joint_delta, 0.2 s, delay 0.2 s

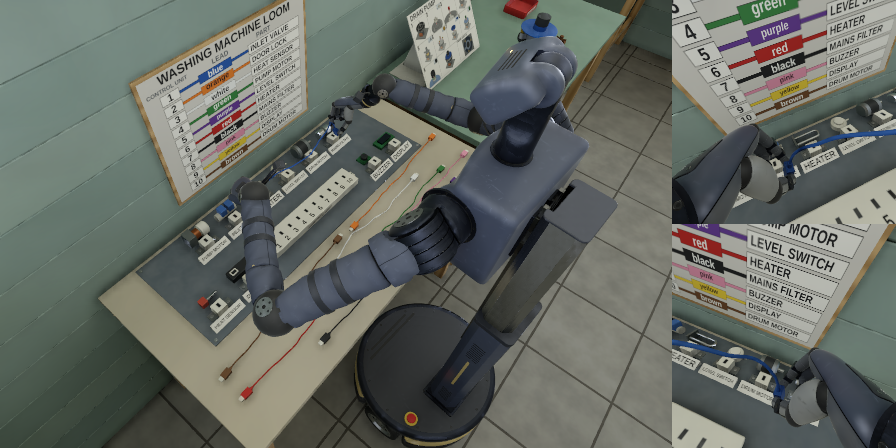R joints 42 31 -41 88 46 -61 36, 639 -135 159, -2 37 -93, 100 8 1, 6, tips 16 33 124, 15 61 125, 7 46 63, -10 43 56, -22 42 51. L joints 40 53 -49 99 50 -51 50, 597 236 159, 4 -36 -93, -100 -6 -2, 5, tips 15 -33 124, 16 -61 125, 7 -45 63, -10 -43 56, -22 -42 51. Torso joints 783. Base. Camera -128 691 1194, 39 -43 -81, -71 -70 3

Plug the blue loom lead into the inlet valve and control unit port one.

R500501501500501500499494t501507498i501492498m500500500r500500500l500500500 L500498500498499501499495t501492498i500507498m500500500r500500500l500500500 B515500504
